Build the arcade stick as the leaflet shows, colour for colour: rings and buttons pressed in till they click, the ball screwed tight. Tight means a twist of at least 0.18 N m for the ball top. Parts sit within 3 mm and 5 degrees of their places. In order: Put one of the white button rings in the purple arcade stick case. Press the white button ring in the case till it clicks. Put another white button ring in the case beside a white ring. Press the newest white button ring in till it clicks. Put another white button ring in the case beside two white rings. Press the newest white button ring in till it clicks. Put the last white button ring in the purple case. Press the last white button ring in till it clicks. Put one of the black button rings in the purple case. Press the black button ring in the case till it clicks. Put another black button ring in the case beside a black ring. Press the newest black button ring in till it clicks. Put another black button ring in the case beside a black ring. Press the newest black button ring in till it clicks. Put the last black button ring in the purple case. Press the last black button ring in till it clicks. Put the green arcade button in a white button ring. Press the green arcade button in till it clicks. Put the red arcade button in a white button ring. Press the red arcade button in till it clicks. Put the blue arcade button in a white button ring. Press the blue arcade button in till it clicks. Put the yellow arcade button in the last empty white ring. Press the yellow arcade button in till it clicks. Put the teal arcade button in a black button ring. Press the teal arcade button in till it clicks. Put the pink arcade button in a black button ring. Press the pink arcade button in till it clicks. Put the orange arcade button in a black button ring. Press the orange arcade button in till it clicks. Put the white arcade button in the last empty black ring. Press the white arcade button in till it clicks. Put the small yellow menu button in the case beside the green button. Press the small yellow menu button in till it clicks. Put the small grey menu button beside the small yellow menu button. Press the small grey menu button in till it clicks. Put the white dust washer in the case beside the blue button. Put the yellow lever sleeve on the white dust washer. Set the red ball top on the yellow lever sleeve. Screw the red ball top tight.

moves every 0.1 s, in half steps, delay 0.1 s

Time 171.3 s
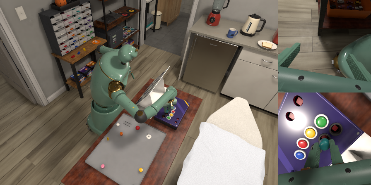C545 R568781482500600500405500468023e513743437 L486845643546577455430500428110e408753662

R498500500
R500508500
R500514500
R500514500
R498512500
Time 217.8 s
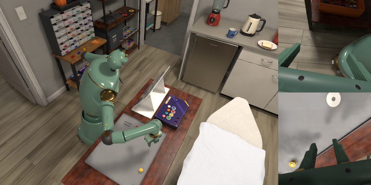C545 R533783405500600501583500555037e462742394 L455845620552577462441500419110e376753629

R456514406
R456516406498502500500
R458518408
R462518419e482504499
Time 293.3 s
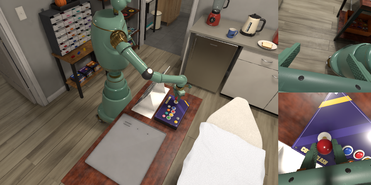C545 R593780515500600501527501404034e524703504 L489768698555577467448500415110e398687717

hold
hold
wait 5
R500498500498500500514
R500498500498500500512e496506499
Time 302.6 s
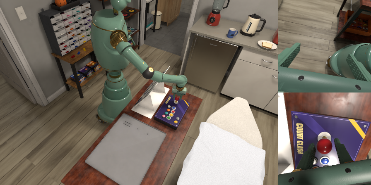C545 R593780514500600500600500491045e525701503 L489768698555577466448500415110e398687717

R500500500500396500500
R500498500500396500500
R498498500500396502500
R500498500500396500500
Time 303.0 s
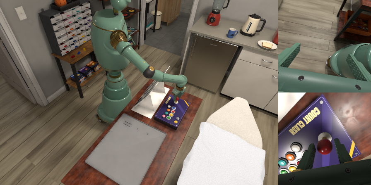C545 R593780515500600500576500564045e526699503 L489768698555577466448500415110e398687717

R500500500500394500500
R500500500502394502500
R500498500502394502500
R500498500500396500500
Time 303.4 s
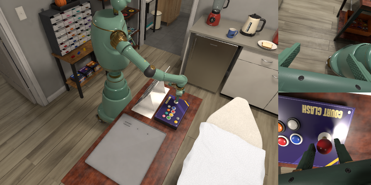C545 R593780515499600500508500600045e527697502 L489768698555577466448500415110e398687717

R500498500500396500500
R500500500500396500500
R500500500500394502500
R500498500500396502500
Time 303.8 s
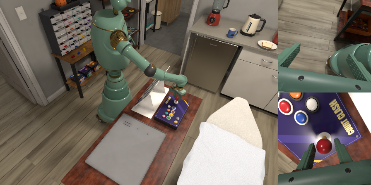C545 R593780515500600499435500576045e528695502 L489768698555577466448500415110e398687717

R500500500502394500500
R498500500502394500500
R500498500500396500500
R500498500500396502500
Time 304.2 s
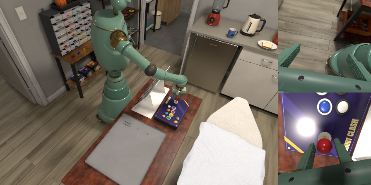C545 R593780515500600500400500507045e529693502 L489768698555577466448500415110e398687717

R500500500500394502500
R500500500500396500500
R498500500500396500500
R498498500500420502500
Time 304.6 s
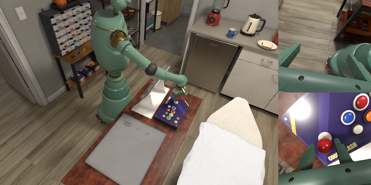C545 R593780515501600500425500434045e529692502 L489768698555577466448500415110e398687717

R500498500500460502500
hold
hold
hold
R500500500500500500460
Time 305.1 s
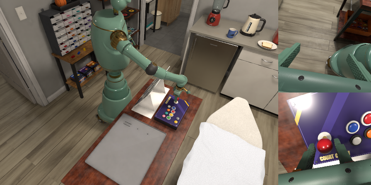C545 R593780515500600500445500416045e530691502 L489768698555577466448500415110e398687717

R500500500500500500460
R500500500500500500466
hold
R500500500500524498500
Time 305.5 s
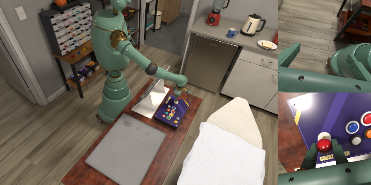C545 R593780515500600500445500416034e530691502 L489768698555577466448500415110e398687717

R500500500500566498500
R500500500500594498500
R500500500500604498500
R500500500500606498500
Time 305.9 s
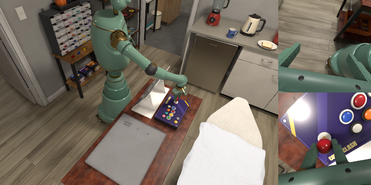C545 R593780515500600499411500454034e529692502 L489768698555577466448500415110e398687717

R500500500500604498500e492514499
R500500500500606498500
R500500500500606498500
R500500500500604498500
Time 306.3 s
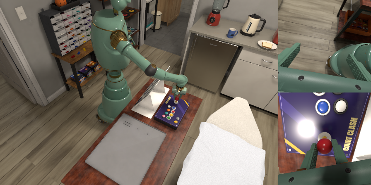C545 R593780515499600500405499531034e529694502 L489768698555577467448500415110e398687717

R500500500498604498500
R500500500498606498500
R500500500498606498500
R498500500498604498500
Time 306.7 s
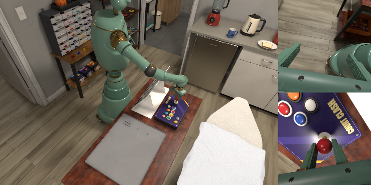C545 R593780515499600500455499589034e528695503 L489768698555577466448500415110e398687717

R498500500498606498500
R498500500498606498500
R498500500498604500500
R498500502500606500500
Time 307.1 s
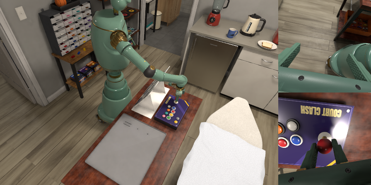C545 R593780514500600500531500595034e527697502 L489768698555577466448500415110e398687717

R500500502500606500500
R500500502500604500500
R500500502500606500500
R500500502500606500500
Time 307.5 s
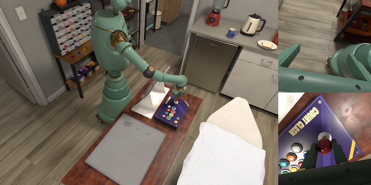C545 R593780514500600500590500544034e526699503 L489768698555577467448500415110e398687717

R500500502500604500500
R500500502500604498500
R500500502500606498500
R500500502500604498500
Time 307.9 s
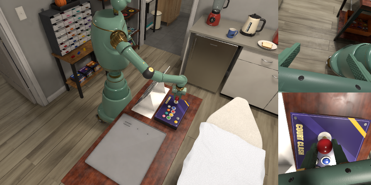C545 R593780514500600500595500468034e525701503 L489768698555577466448500415110e398687717

R500500502500604498500
R500500502500604498500
R500500502500606498500
R500500500500582498500
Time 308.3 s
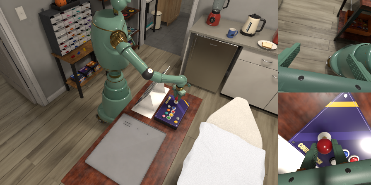C545 R593780514500600500544500410034e524703504 L489768698555577467448500415110e398687717

R500500500500540500500
hold
hold
R500498502500500500514
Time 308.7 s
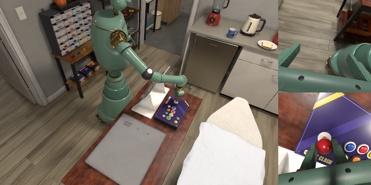C545 R593780514500600500518500402034e524704504 L489768698555577466448500415110e398687717

R500498500500500500511
hold
R500500500
R500500500500492500500
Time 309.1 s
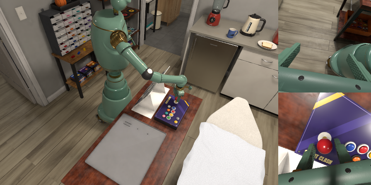C545 R593780515500600500517500402045e524704504 L489768698555577466448500415110e398687717

R500500500500456500500
R500500500500416500500
R500498500500398500500
R500498500500396500500
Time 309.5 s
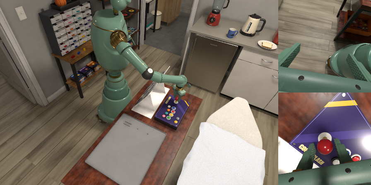C545 R593780515500600500556500417045e524703504 L489768698555577466448500415110e398687717

R498500500500396500500
R498500500500394502500
R500498500500394502500
R500498500500394500500
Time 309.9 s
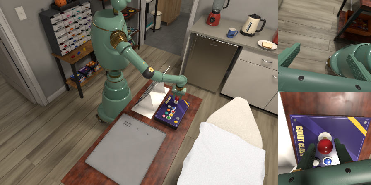C545 R593780515500600500598500482045e525700503 L489768698555577467448500415110e398687717

R500498498500396500500e500496500
R500500498500396500500
R498500500500396502500
R500500502500394502500
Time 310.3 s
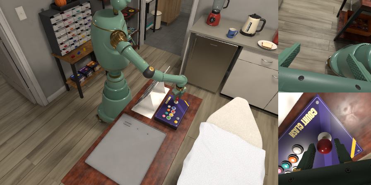C545 R593780515500600500582500557045e526699503 L489768698555577466448500415110e398687717

R500498500500394500500
R500498500502394500500
R500498500502396500500
R500500500500396500500
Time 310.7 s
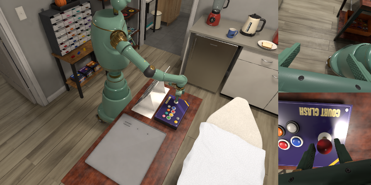C545 R593780515500600500517500598045e527697503 L489768698555577466448500415110e398687717

R498500498500394502500
R500498500500396502500
R500498500500396500500
R500500500500396500500
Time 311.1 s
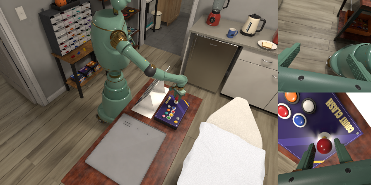C545 R593780515500600500443500582045e528695503 L489768698555577466448500415110e398687717

R500500500500394500500
R500500500500394502500
R500500500500394502500
R500498500502396502500
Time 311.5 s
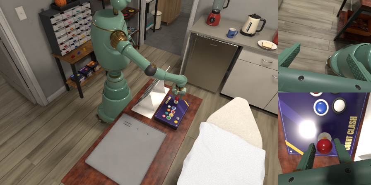C545 R593780514500600499401500517045e528693502 L489768698555577466448500415110e398687717

R498498500502396502500
R498500500500396500500
R500500502500396500500
R500498500500402502500
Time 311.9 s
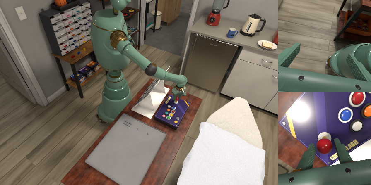C545 R593780515501600500418500442045e529692502 L489768698555577466448500415110e398687717

R500498500500438502500
R500500500500478500500
hold
hold
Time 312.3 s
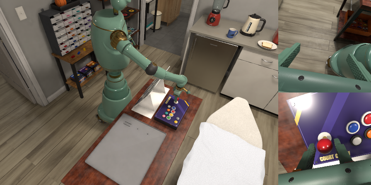C545 R593780515500600500445500416045e530691502 L489768698555577466448500415110e398687717

hold
R500498500500500500460
R500498500500500500460
R500500500500500500460
R500500500500500500490
R500500500500524500490
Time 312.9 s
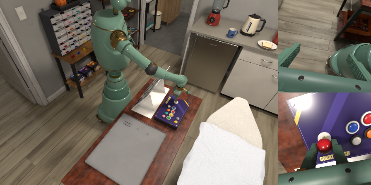C545 R593780515500600500445500416034e530691502 L489768698555577466448500415110e398687717

R500500500500566500490
R500500500500594498500
R500500500500604498500
R500500500500606498500
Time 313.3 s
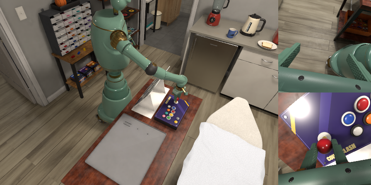C545 R593780515500600499416500446034e529692502 L489768698555577466448500415110e398687717

R500500500500604498500
R500500500500604498500
R500500500500606498500
R500500500500606498500e492514497
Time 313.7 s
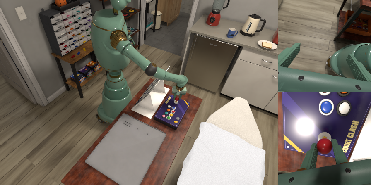C545 R593780515499600500402499521034e529693503 L489768698555577467448500415110e398687717

R500500500498604498500
R500500500498604498500
R498500500498606498500
R498500500498606498500
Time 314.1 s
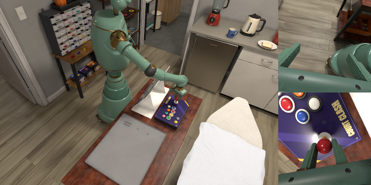C545 R593780515499600500446499584034e528695503 L489768698555577466448500415110e398687717

R498500500498606498500
R498500500498604498500
R498500500498606500500
R498500502500606500500
